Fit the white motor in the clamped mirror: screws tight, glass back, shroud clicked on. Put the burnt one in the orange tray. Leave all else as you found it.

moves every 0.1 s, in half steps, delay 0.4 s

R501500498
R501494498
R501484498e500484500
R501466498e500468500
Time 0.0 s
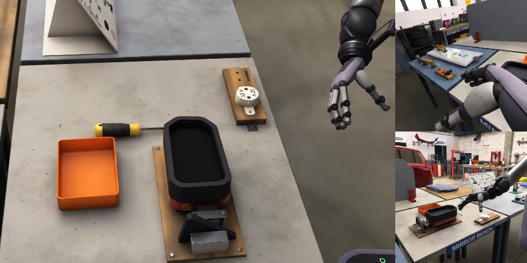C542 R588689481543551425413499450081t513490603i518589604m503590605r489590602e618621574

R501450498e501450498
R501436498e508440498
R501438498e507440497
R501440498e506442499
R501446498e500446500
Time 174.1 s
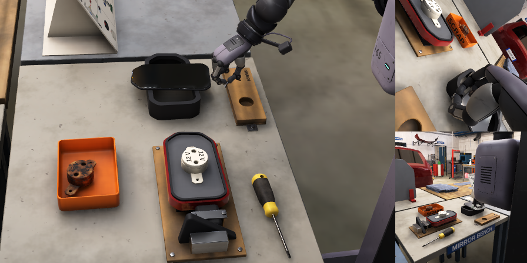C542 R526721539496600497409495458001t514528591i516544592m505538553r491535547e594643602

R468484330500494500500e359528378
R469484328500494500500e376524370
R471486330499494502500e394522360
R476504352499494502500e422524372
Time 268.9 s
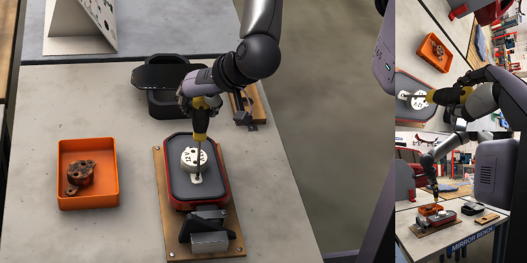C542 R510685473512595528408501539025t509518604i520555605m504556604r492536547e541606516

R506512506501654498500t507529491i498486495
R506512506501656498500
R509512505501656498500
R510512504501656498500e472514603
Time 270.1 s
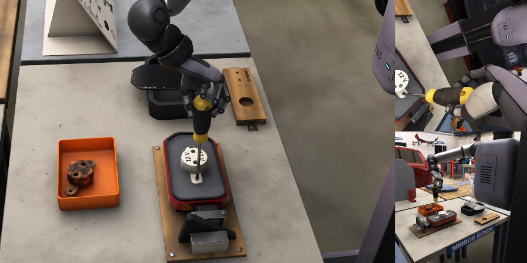C542 R512685473501595469600502508025t510517604i520554605m504556604r492536547e531626539

R499488497499472497500
R497490501500410500500
R496494502500368500500
R496498502498352499500
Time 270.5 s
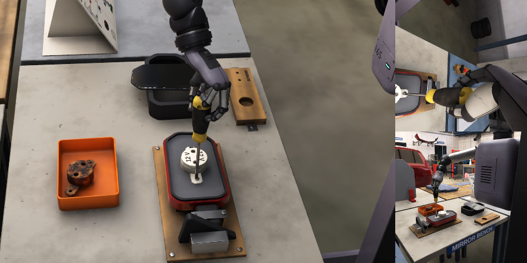C542 R512685473478595478574501433025t509517604i520554605m505556604r492536547e537624559

R496498500498346499500
R497498498498346499500t506530490i498487496m499486495
R497498498501346498500
R496496495503346499500e516488367
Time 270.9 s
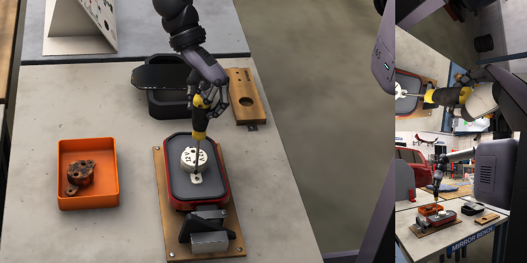C542 R511684474487595472592501460025t510517604i520555605m506556605r492536547e534627553

R497496493502346501500e528460379
R496496491501346503500e542428394
R498496492501346503500e550412415
R499496494502346501500
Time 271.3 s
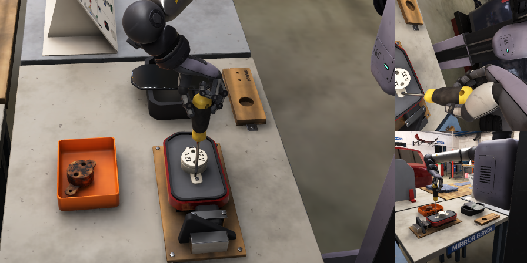C542 R511684474514595471589501546026t511518604i520555605m505556605r492536547e530631530

R498496496502346501500e538424481
R500498496503346499500
R501498494500346500500
R505496491500346500500
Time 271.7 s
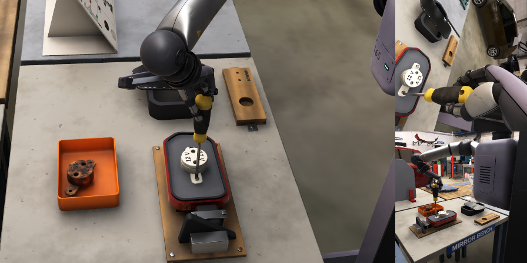C542 R511684473531595492520502598026t512518604i520555605m505556605r492536547e535622511

R507496493500346500500
R510498495500348500500t503529490m499486493
R512498496500348500500
R514498497500348500500
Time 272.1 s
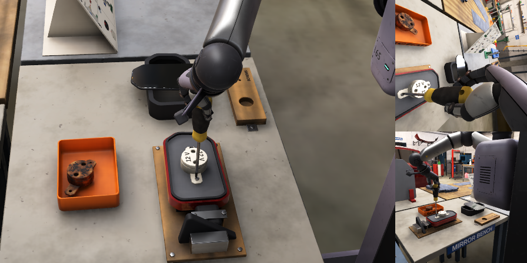C542 R510684473525595520436501577026t512518604i520555605m505556605r492536547e541610510

R513498498500346500500
R512500500500354500500
R509498501499396502500
R507498500499444502500
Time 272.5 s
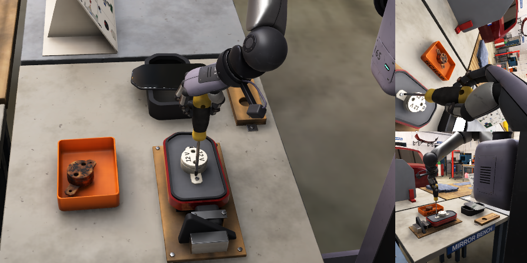C542 R510683473501595531400501499025t512518604i520555605m504556605r492536547e543602524

R504498498
Rt502529490m500487494
hold
hold
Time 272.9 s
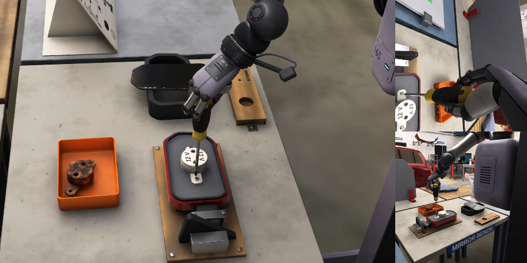C542 R511683472477595522432501426025t512518604i520555605m504556604r492536547e544601544

R499510497499502497500
R498520496500510496500
R496522495500550496500
R495514497502596497500
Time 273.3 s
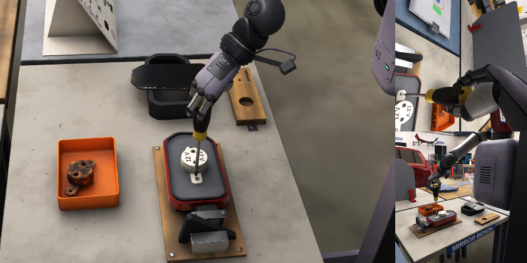C542 R511683472475595519439500421025t511518604i520555605m504556604r492536547e544601546

R494512499501634498500
R493512500501650498500
R494512501501654498500
R497512505501656498500
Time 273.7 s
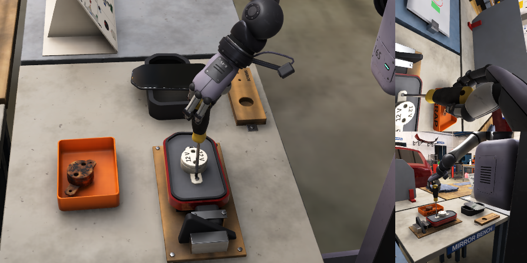C542 R510685472478595521433501426025t509518604i520555605m504556604r492536547e543602543

R499512506503656499500
R500512507503656499500
R502512508502654497500
R504512509502654497500
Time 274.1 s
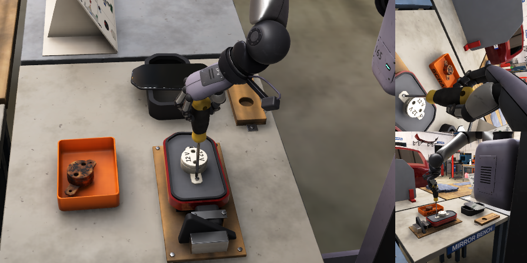C542 R510685472500596529400502495025t508518604i520555605m504556604r492536547e542602525

R505512508501654498500
R506510509501654498500
R509510505501654498500
R509512505499654497500
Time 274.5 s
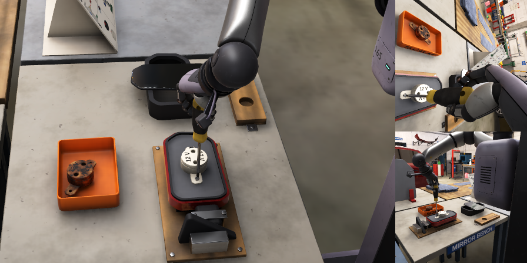C542 R510685473523595518434502575025t508518604i520555605m504556604r492536546e540611511

R508512502499656497500
R508512502499656497500e472514598
R509512501502656497500t507529491e473526631
R510512499502656497500e478544658
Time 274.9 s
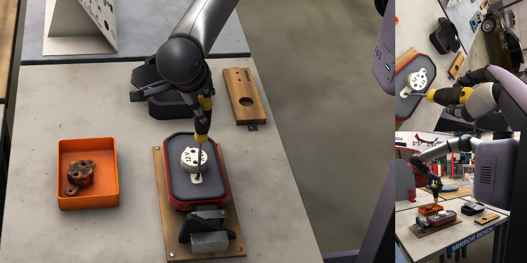C542 R511685473529595493516502599025t508517604i520555605m504556604r492536547e536620510

R508510498500656496500e494538666
R505512496499656497500t506530490m501488496e511528657
R504510493499656497500e527504639
R506508490499648497500
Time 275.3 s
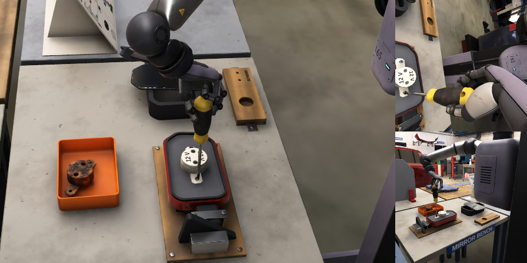C542 R511685473513595472587503550025t509517604i520554605m504555603r492536546e532623524

R505498491499606497500
R503490495498550496500
R500490500498472499500
R496490502500408500500
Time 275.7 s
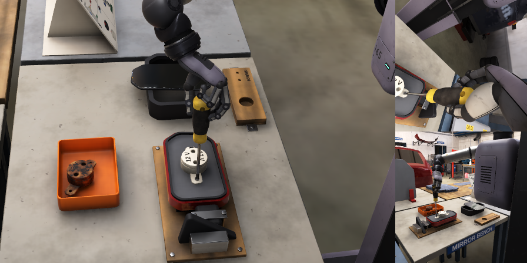C542 R511685473487595472593502464025t509517604i520554605m505556604r492536547e533627550

R498494503500368500500
R496496502498352499500
R497498501498346499500
R496498500498346499500
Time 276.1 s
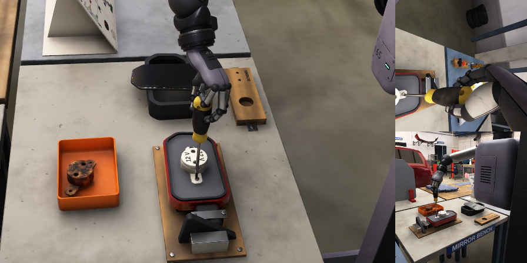C542 R512684473478595479572501431025t510518604i520555605m505556604r492536547e537624558

R497498498500346500500e500504359
R498496496500346500500e515480368
R497496493502346501500e531454378
R497494493502346501500e543430392
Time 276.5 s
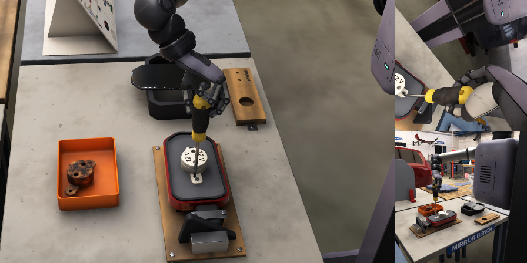C542 R511684473499595469600502503025t510518604i520555605m505556604r492536547e531630541

R496494495501346503500e546420418
R496496495502346501500
R498498496502346501500
R499498494502346501500
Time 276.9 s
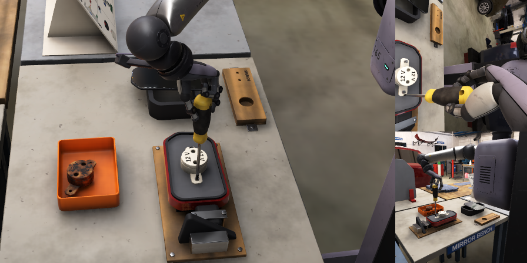C542 R511684473524595479561502580025t510518604i520555605m505556604r492536547e532628520

R502496492500346500500m499486494
R505496491500346500500e518436551
R507498493500348500500e515440568
R509498494500348500500
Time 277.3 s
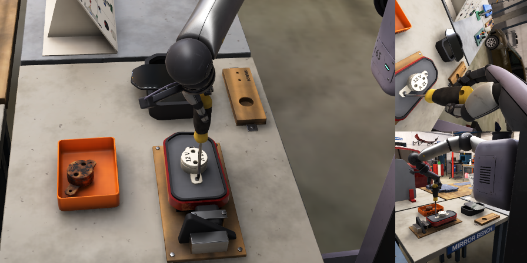C542 R510684473530595505476502597025t510518604i520555605m505556604r492536547e538616509

R510498495498348499500
R512498496498346499500
R513498498498346499500
R513498498499354502500t503529490
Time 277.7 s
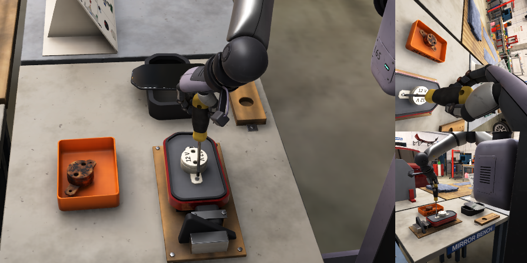C542 R510684473515595527410502543025t511518604i520555605m505556604r492536547e541606516

R509498501499396502500
R506498499499444502500
hold
hold
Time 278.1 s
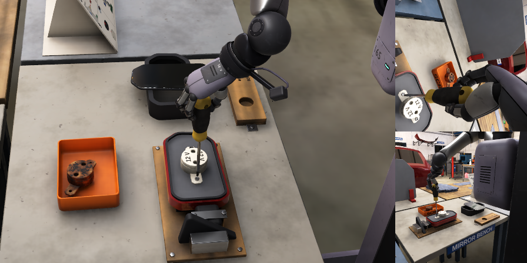C542 R510684472489595528410503457025t511518604i520555605m505556604r492536547e542601535

hold
hold
R502512501497500501500
R503522499496508502500
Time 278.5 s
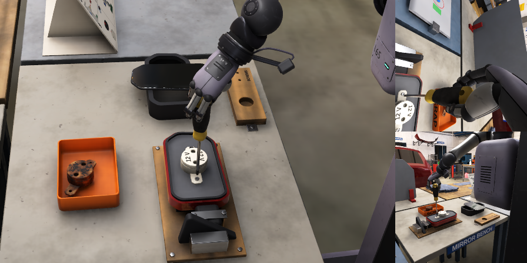C542 R511684472477595520439502421025t510518604i520555605m505556604r492536547e543602546

R501522498496544502500
R498512499497586501500
R497508498500618500500
R494508499501630498500e491512389
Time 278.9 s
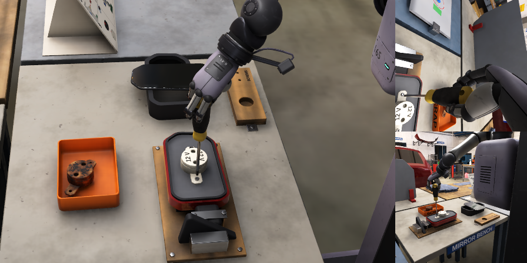C542 R511684472477595519439501421025t510518604i520555605m505556604r492536547e543602546

R494506499501634498500e492522392
R496506502501636498500
R498506503500636500500t507528491m500485494
R500506504503636499500
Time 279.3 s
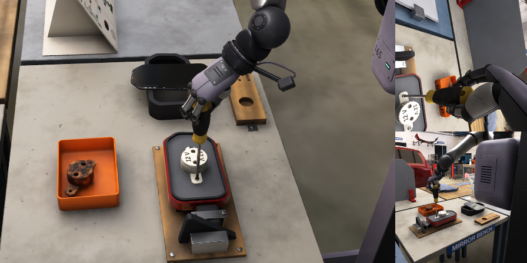C542 R510686472485596525414499449025t509518604i520555605m505556604r492536547e541603537

R501506506503636499500
R501508506501636498500
R502508508501636498500e493550451
R503508507501636498500e494546464
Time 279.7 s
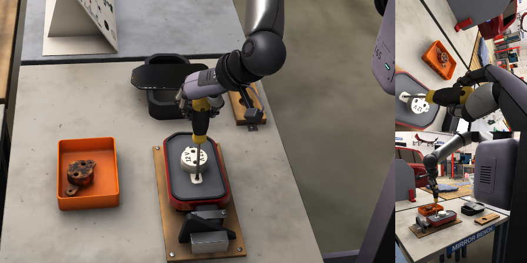C542 R510686472507596528403500524025t508518604i520555605m505556604r492536547e540607521

R506506506501636498500
R507508504501636498500
R506508506501636498500
R506508506501634498500
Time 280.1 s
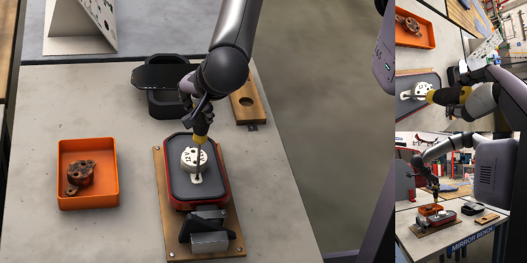C542 R510686473525596515448500585025t510518604i520555605m505556604r492536547e538615511

R507506504501628498500
R506506501501620498500
R507506500499614497500e480508586
R508506498499606497500e480516598
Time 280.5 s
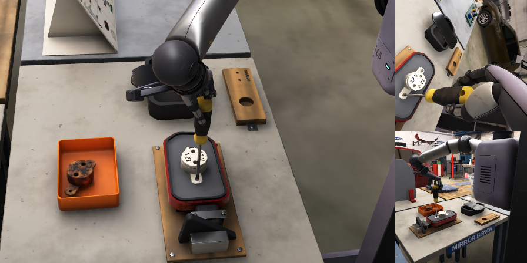C542 R511686473529596493523500597025t510518604i520555605m505556604r492536547e536621510

R506506499499576497500
hold
hold
hold
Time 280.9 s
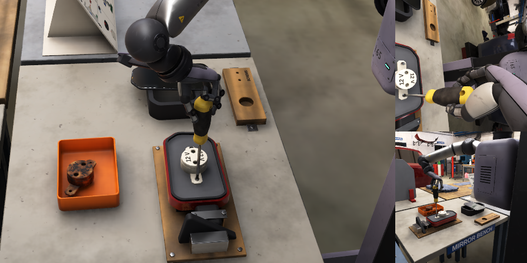C542 R511686474518596476580500559025t509518604i520555605m505556604r492536547e533623520

R502506497500502500500
hold
hold
hold
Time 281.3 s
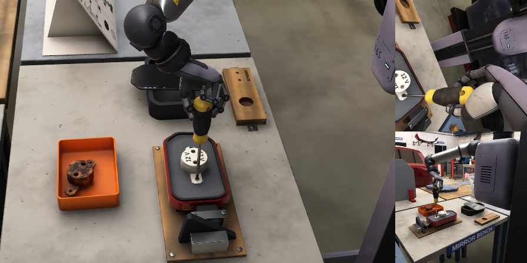C542 R511686474510595471595499530025t509518604i520555605m505556604r492536547e531624530

R504508498500534500500e494522543
R505508496500568500500e493536580
R506506499500594500500e499534608
R504506498501598498500
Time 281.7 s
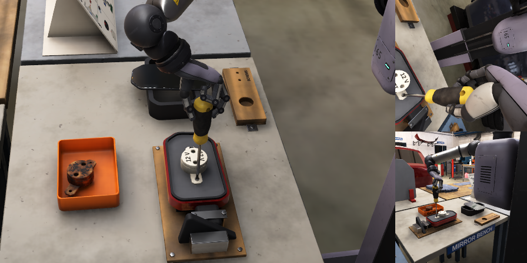C542 R512686474509595471596499529025t509518604i520555605m505556604r492536547e531624530

R504506498501572498500t507529491i498488496m499485493
R503506495
R502506497500516500500
R500506496
